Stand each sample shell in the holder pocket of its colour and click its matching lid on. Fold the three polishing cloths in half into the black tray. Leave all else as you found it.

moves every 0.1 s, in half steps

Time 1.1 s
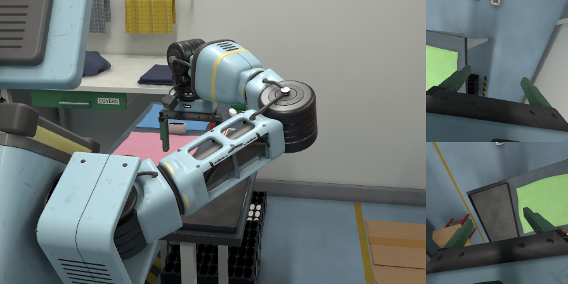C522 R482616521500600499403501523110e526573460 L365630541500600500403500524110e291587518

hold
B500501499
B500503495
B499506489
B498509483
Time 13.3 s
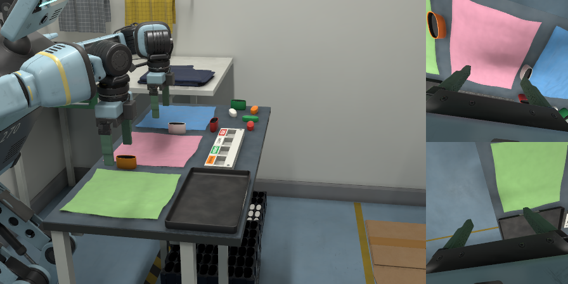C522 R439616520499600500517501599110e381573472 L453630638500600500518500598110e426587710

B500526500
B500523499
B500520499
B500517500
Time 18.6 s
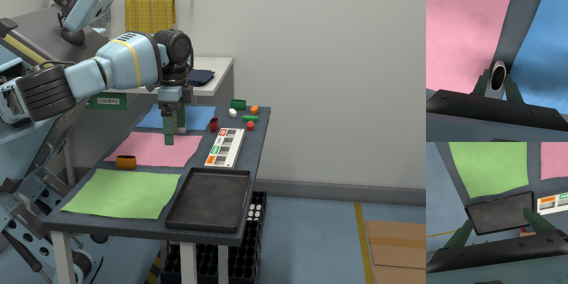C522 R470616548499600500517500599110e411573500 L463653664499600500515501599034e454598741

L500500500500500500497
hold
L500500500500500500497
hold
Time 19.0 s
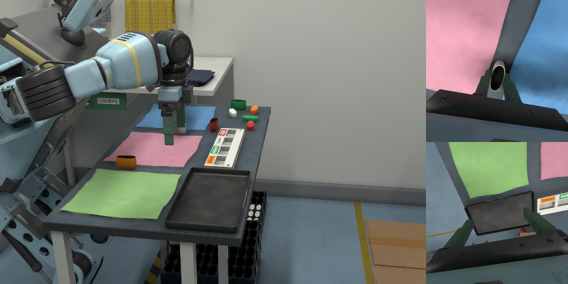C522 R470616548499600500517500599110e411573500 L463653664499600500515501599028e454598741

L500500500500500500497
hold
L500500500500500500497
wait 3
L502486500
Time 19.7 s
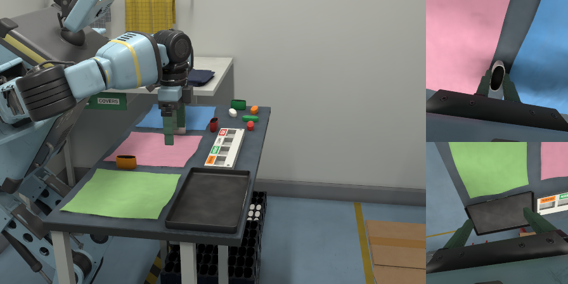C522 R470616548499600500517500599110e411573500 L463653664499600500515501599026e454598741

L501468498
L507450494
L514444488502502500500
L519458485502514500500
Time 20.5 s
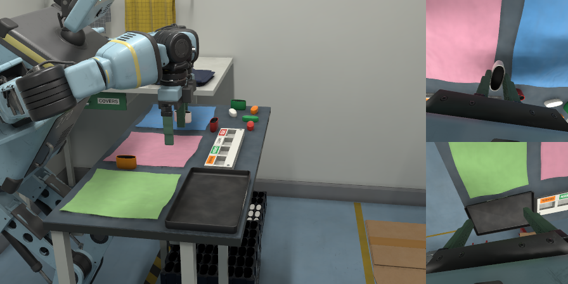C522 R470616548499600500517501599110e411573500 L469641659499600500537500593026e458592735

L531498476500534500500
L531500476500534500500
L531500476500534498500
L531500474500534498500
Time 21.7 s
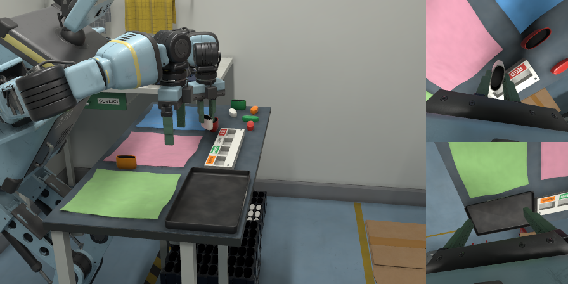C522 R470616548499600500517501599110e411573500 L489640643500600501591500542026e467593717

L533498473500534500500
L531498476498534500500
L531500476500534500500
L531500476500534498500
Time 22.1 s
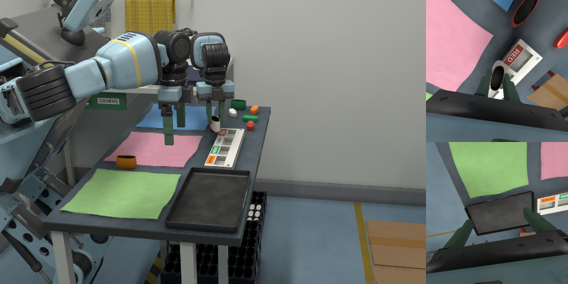C522 R470616548499600500517501599110e411573500 L496640637499600501598500518026e469593710

L529500476500534498500
L528500479500534500500
L526502479500532500500
L524506480500528498500
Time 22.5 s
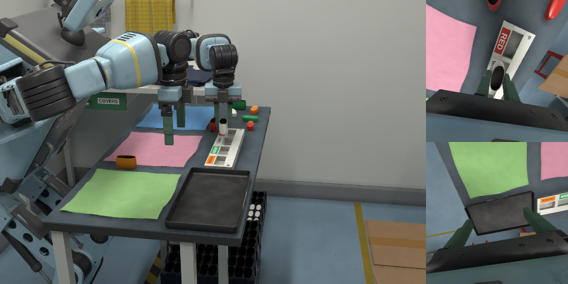C522 R470616548499600500517501599110e411573500 L502640632500600501600500493026e471593703

L522512482500522498500
L516522488500512500500e502504483
L507528494
L501520498
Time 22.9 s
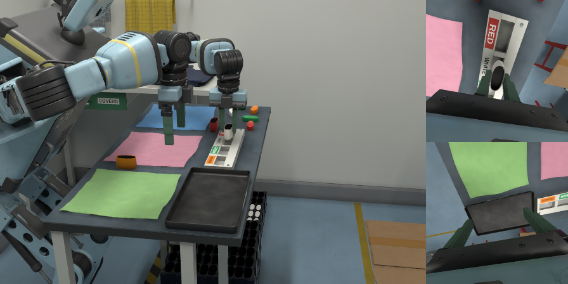C522 R470616548499600500517500599110e411573500 L505644630500600501598500482026e471594699

hold
hold
hold
L500502502
L499506502498500500500
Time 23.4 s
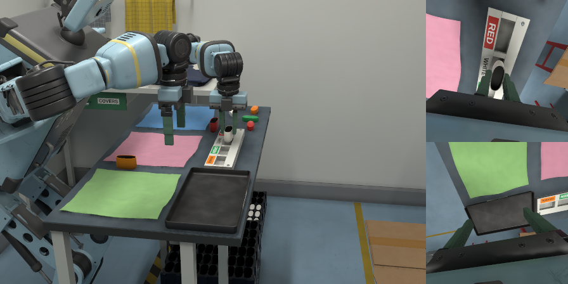C522 R470616548499600500517500599110e411573500 L505646630500600500598500483026e471595699

L496510501
L498510500
L500510500
L500510500
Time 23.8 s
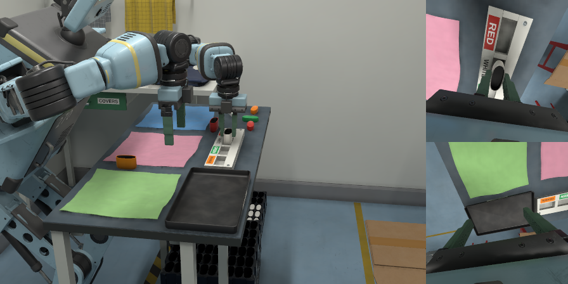C522 R470616548499600500517500599110e411573500 L505648630500600500598500483026e471596700

L500510500
L500510500
L500510500
L500510500
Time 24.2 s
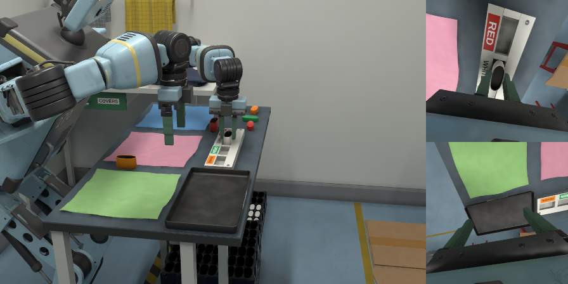C522 R470616548499600500517500599110e411573500 L505650630500600500598500483026e471598700

L500510500
L500510500
L500510500
L500500500
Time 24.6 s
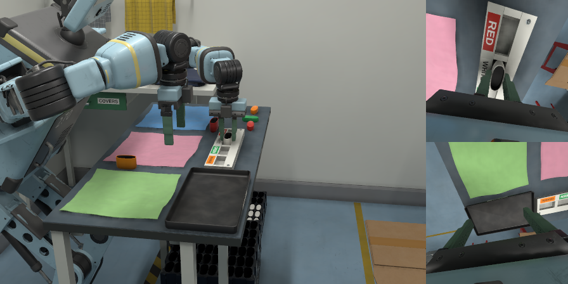C522 R469616548499600500517500599110e411573500 L505651630500600500598500483026e471598700

hold
hold
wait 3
L500500500500500500520
hold
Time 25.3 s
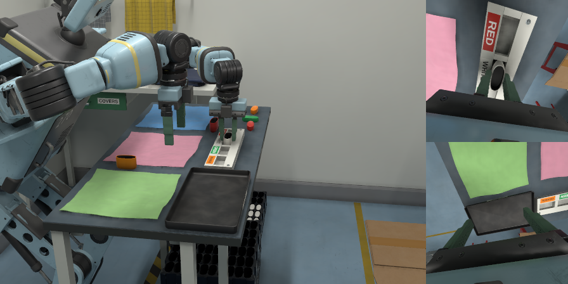C522 R470616548499600500517500599110e411573500 L505651630500600500598500483033e471598700

hold
hold
hold
hold
L500486500
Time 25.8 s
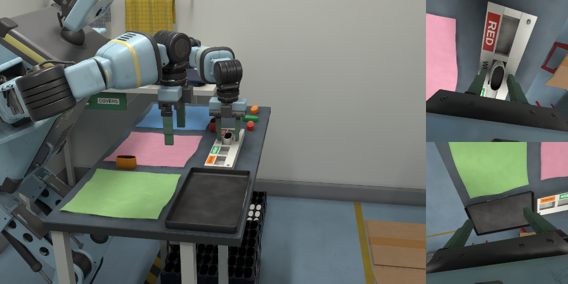C522 R470616548499600500517500599110e411573500 L505651630500600500598500483046e471598700

L499470502500502500500
L497456511
L494452526
L488468552
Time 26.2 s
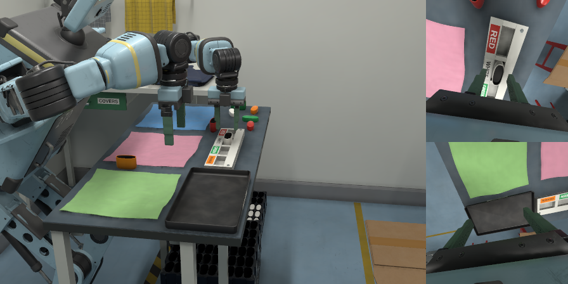C522 R470616548499600500517500599110e411573500 L504642634500600500598500482046e471595703

L481490573500502502500
L478502584500504502500e479500581
L478504584500504500500e475498581
L478504584e470500580
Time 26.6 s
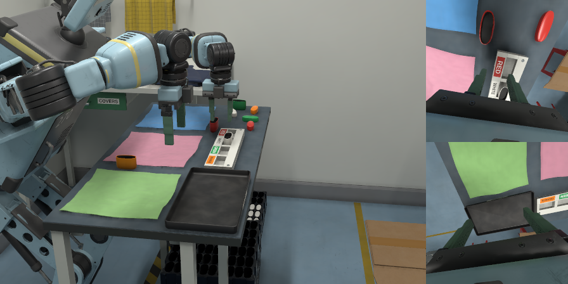C522 R470616548499600500517500599110e411572500 L499642651500600500598500480046e466594719

L477504582500502500500
L480504577
L482502568500502502500
L486502553
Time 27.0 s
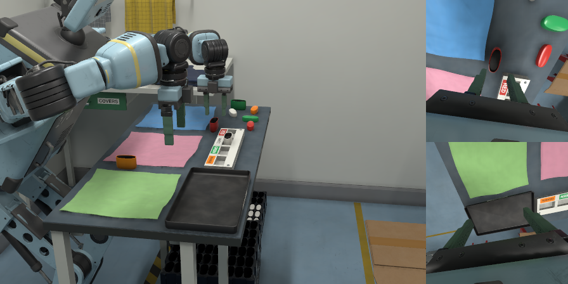C522 R470616548499600500517500599110e411573500 L496643666500600499598500478046e459596734

L491502537500502502500
L495502520
hold
hold
hold
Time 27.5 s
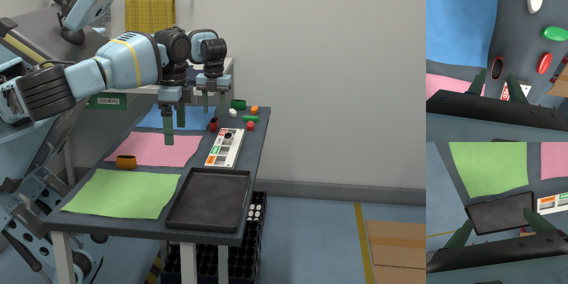C522 R470616548499600500517500599110e411573500 L494643671499600500597501478046e456596738

L500510500
L500522500
L500536500501500498500
L500540500
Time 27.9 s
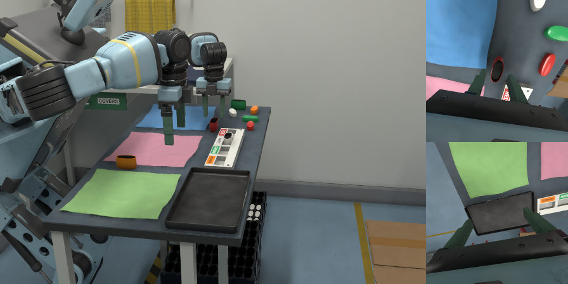C522 R470616548499600500517500599110e411573500 L494647671500600500597500478046e456598739

L500536498
L500526500e500504500
L500516500
hold
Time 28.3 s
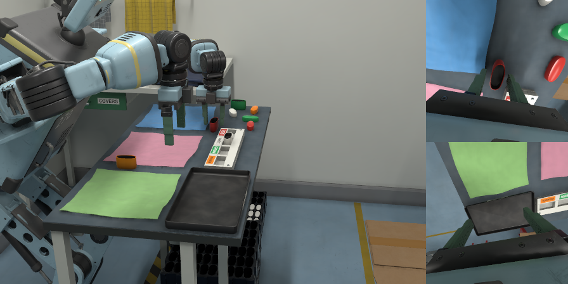C522 R470616548499600500517501599110e411573500 L494653671500600500597500478046e456599739

hold
L500500500500500500497
hold
hold
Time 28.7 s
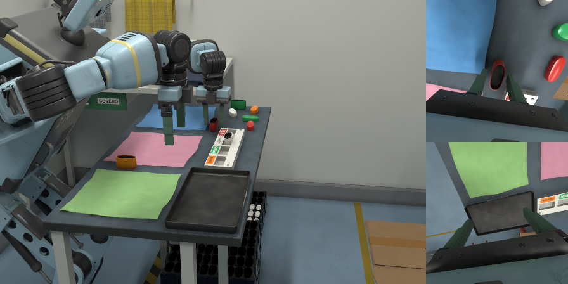C522 R470616548499600500517500599110e411573500 L494653671501600500597500478043e456600739

L500500500500500500497
hold
L500500500500500500497
hold
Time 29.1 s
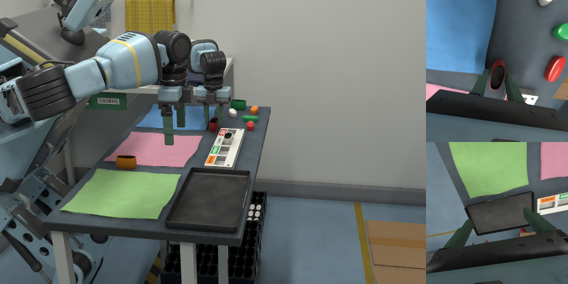C522 R470616548499600500517500599110e411573500 L494653671501600500597500478037e456600739

L500500500500500500497
hold
L500500500500500500497
hold
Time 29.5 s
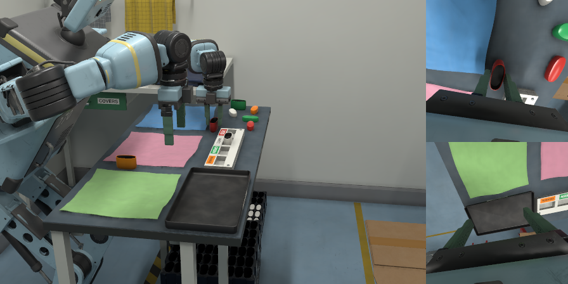C522 R470616548499600500517500599110e411573500 L494653671501600500597500478031e456600739

L500500500500500500497
hold
L500500500500500500497
hold
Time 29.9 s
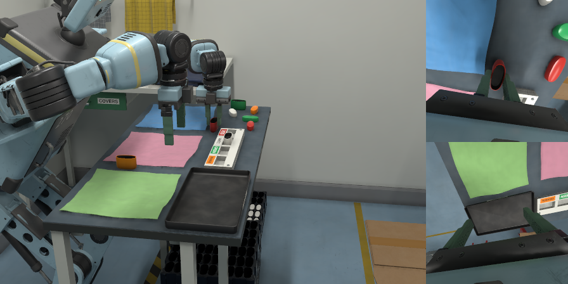C522 R470616548499600500517500599110e411573500 L494653671501600500597500478026e456600739

L500500500500500500497
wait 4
L500486500
L500470498
L502454493
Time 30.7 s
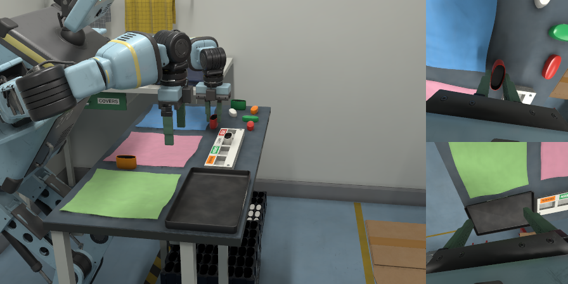C522 R470616548499600500517500599110e411573500 L494649671500600500597500478026e456598739

L509448485
L522458466500498500500
L535476444500496500500
L541492432500496502500
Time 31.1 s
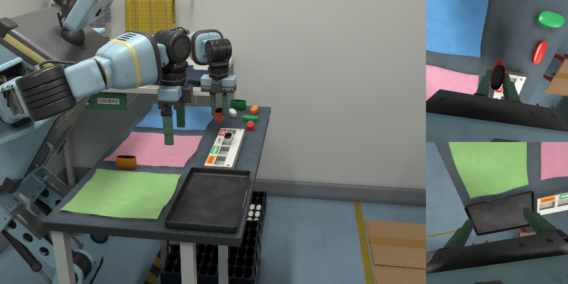C522 R470616548499600500517501599110e411573500 L499642664500600500598500479026e461595731

L542498430e536492423
L539504435500496500500e530492429
L533508444
L522516464
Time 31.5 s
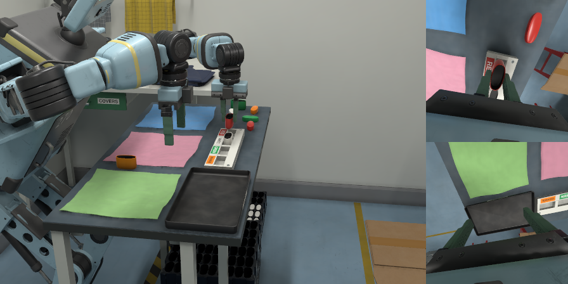C522 R470616548499600500517501599110e411573500 L507643649499600500598501481026e467594716

L510520483
L503516495
hold
hold
hold
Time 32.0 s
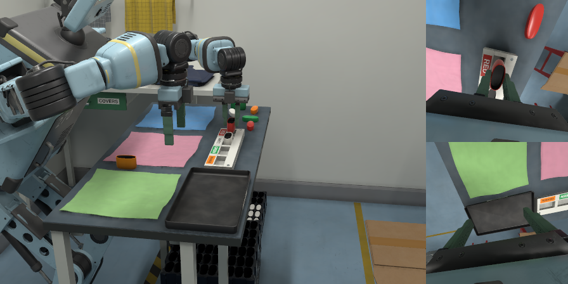C522 R470616548499600500517500599110e411573500 L508645647500600500598500481026e468596714

L499502502
L499508502500498498500
L499510502
L498510500
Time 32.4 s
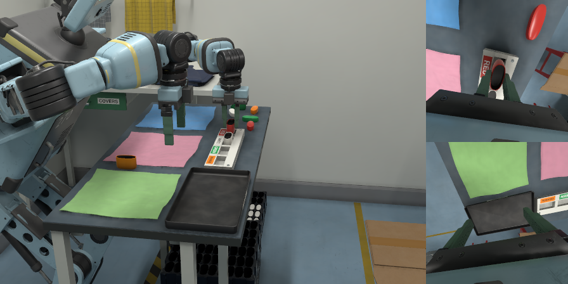C522 R470616548499600500517500599110e411573500 L508647648501600500598499482026e468597715

L500510500
L500510500
L500510500
L500510500
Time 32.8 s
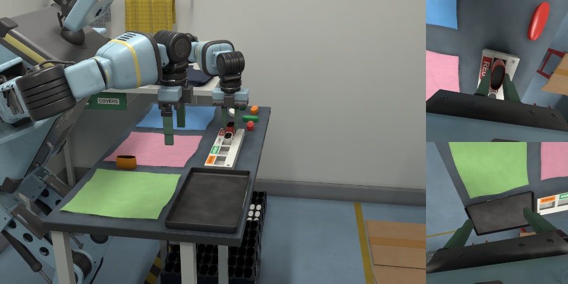C522 R470616548499600500517500599110e411573500 L508649648501600500598499482026e468598715

L500510500
L500510500
L500510500
L500510500
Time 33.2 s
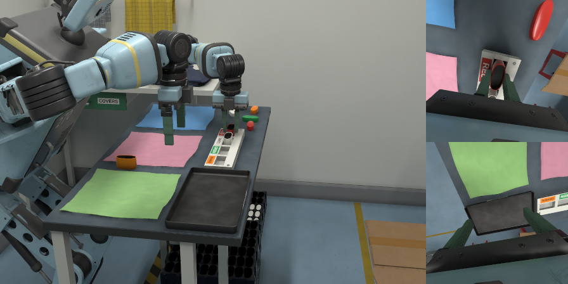C522 R470616548499600500517500599110e411573500 L508651648501600500598500482026e468599715

L500508500
L500500500
hold
hold
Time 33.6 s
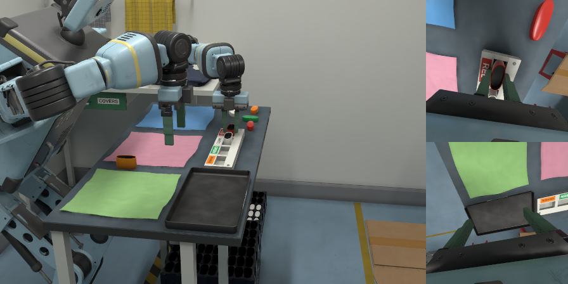C522 R470616548499600500517500599110e411573500 L508651648501600500598499482026e468599715

hold
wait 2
L500500500500500500520
hold
hold
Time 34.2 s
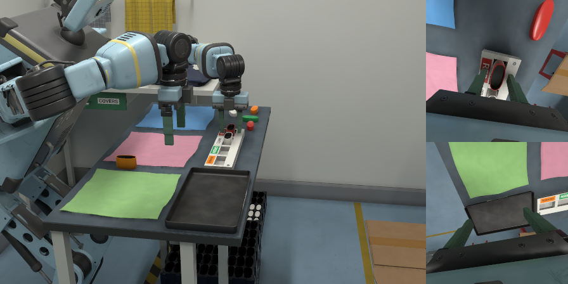C522 R470616548499600500517500599110e411573500 L508651648501600500598499482046e468599715

hold
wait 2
L500484500
L500466502
L502454510498494500500
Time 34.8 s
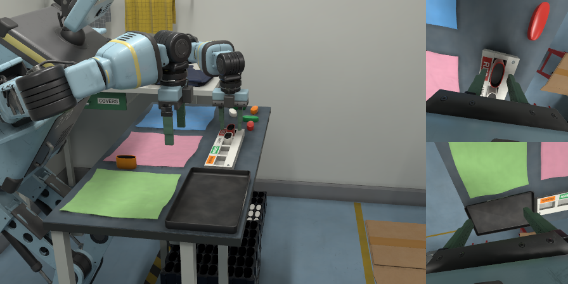C522 R470616548499600500517500599110e411573500 L508648648501600500598499482046e468598715

L503456522500488502500
L506470542500478500500
L509488560500468500500
L509500568500464502500
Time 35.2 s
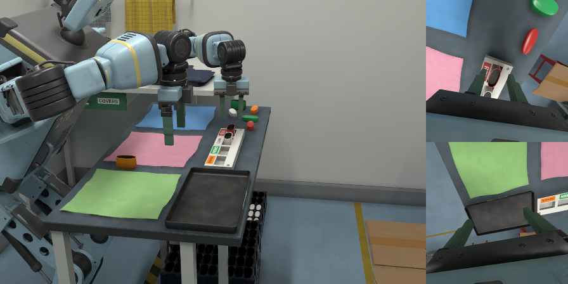C522 R470616548499600500517500599110e411573500 L509641656500600500600500498046e466595721

L509504568500464502500e482496544
L509504568500464500500
L509502568500464500500
L509500568500464500500
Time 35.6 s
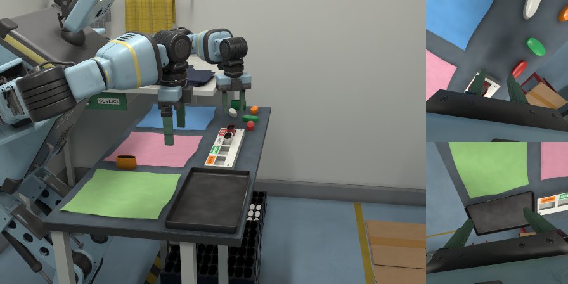C522 R470616548499600500517500599110e411573500 L511642671500600499597500525046e461595731

L509502568502464500500
L509502568502464500500
L509502568500464500500
L511502567500464500500e479496530
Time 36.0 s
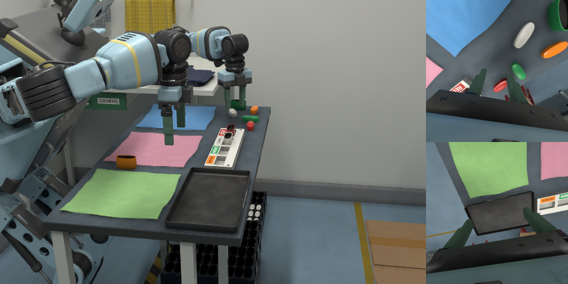C522 R470616548499600500517500599110e411573500 L513642686500600500587500550046e456596739

L511502567500464500500e477494531
L509502568500464500500
L509504568500464502500
L511500567500464500500
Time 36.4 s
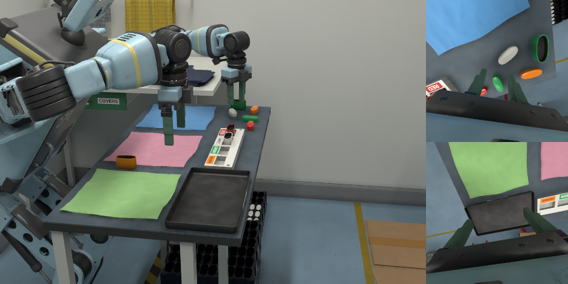C522 R470616548499600500517500599110e411573500 L515643700500600500570501571046e451596745

L509502568502464500500
L509502568502464500500
L509502568500464500500
L510500564500466500500
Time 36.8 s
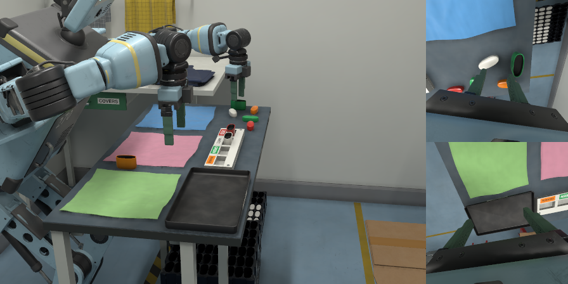C522 R470616548499600500517500599110e411573500 L517643715500600500549501587046e447596749

L508500556500470500500e490494511
L506500542500478500500
L503500530500484500500
L502502516
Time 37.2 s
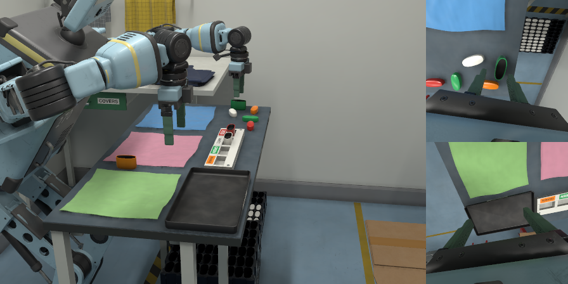C522 R470616548499600500517500599110e411573500 L518643724499600499533501595046e445596751

hold
L500500500502500500500
hold
hold
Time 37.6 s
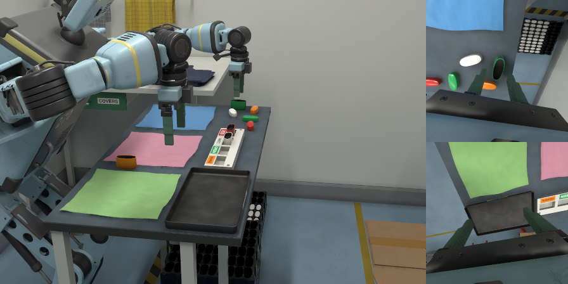C522 R470616548499600500517500599110e411573500 L518643725500600500531500595046e445596751

L500510500
L500520500
L500534502
L499540502
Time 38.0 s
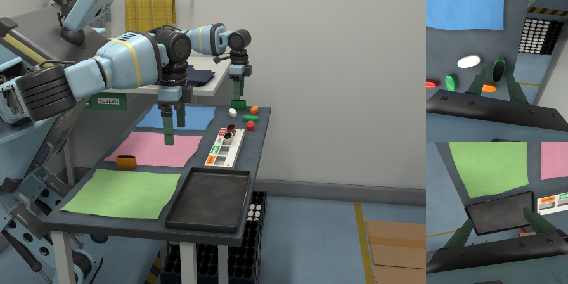C522 R470616548499600500517500599110e411573500 L518646725500600500532500595046e445597751

L499536502
L499526502
L500514500
hold
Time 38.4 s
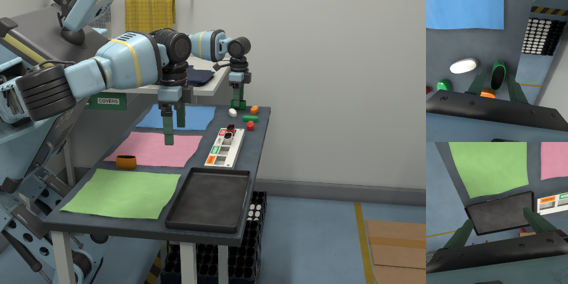C522 R470616548499600500517500599110e411573500 L518653726499600500531500595046e445599752

hold
L500500500500500498497
hold
L498500500500500500497
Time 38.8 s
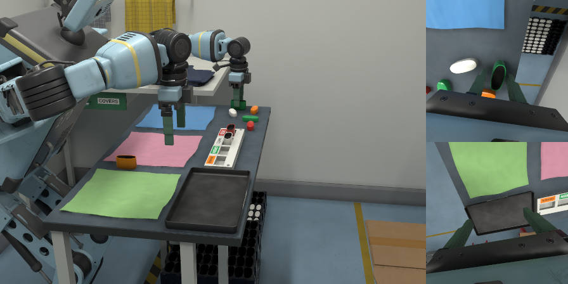C522 R470616548499600500517500599110e411573500 L518653726500600500531500595043e444599752

L500500500
L500500500500500500497
hold
L500500500500500500497
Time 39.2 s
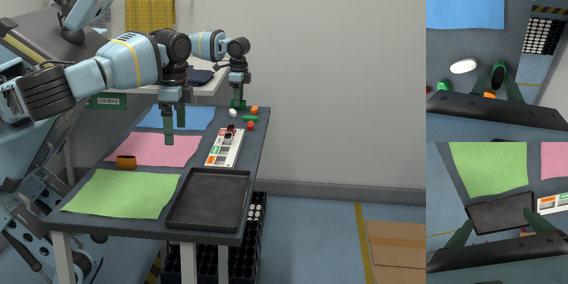C522 R470616548499600500517500599110e411573500 L518653726500600500531500595037e444599752

hold
L500500500500500500497
hold
L500500500500500500497
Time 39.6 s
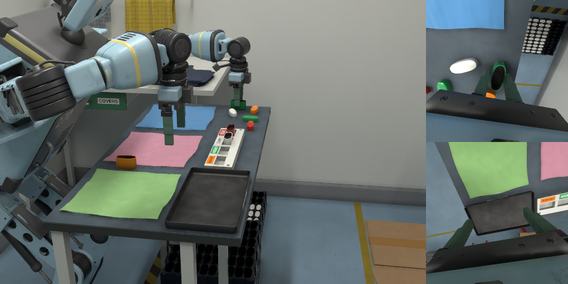C522 R470616548499600500517500599110e411573500 L518653726500600500531500595031e444599752

hold
L500500500500500500497
hold
L500500500500500500497
hold
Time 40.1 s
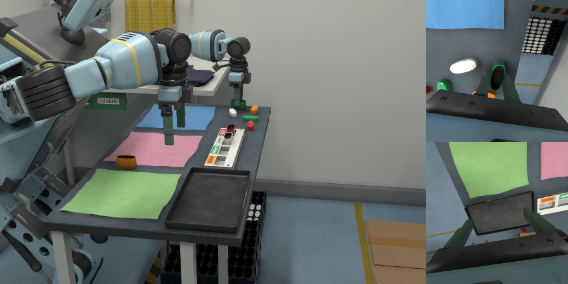C522 R470616548499600500517500599110e411573500 L518653726500600500531500595026e444599752

hold
hold
L500484500
L500466500
L501444498
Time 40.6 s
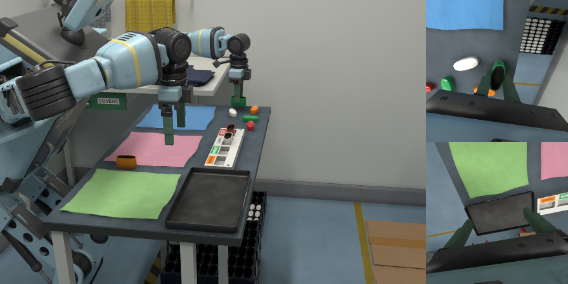C522 R470616548499600500517500599110e411573500 L518649726500600500532500595026e444599752

L500436490500502500500e507476494
L496444466500512500500e508476492
L491462438500522500500e515482486
L488482419500530502500
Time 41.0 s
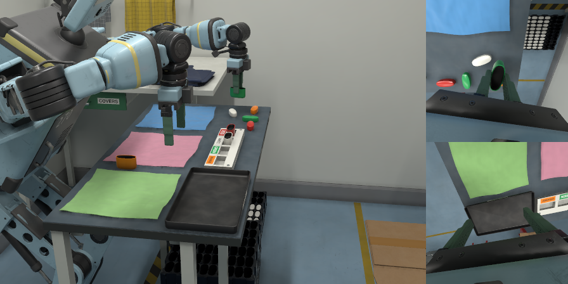C522 R470616548499600500517501599110e411573500 L517638716500600500542500591026e446594750

L488492410500532500500
L487500408500534500500
L487500406498534500500
L487500406498534500500e529496466
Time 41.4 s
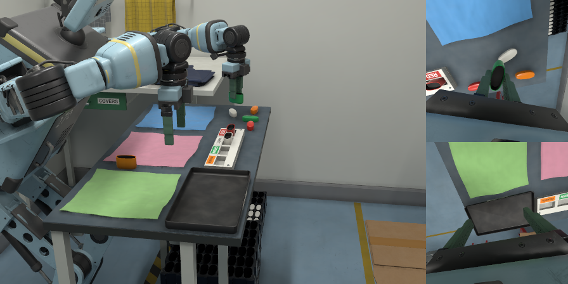C522 R470616548499600500517501599110e411573500 L514638696500600500563500578026e452594744

L487500406500534500500e530496462
L487500406500534500500e531498457
L487500406498532500500e532496453
L487500408498532500500
